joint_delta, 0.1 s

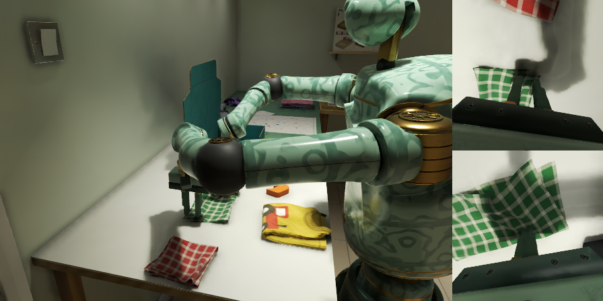R joints 104 22 -105 100 113 -90 105, 490 -67 794, 0 -2 -100, 1 -100 2, 0. L joints 99 22 -98 85 -123 95 125, 562 90 802, 2 -1 -100, 100 0 2, 22. Torso joints 212. Base. Camera 284 767 1266, 24 -90 -37, -97 -26 0

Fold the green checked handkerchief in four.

R498499500499499501499500 L495498499495498496499500 B500500500
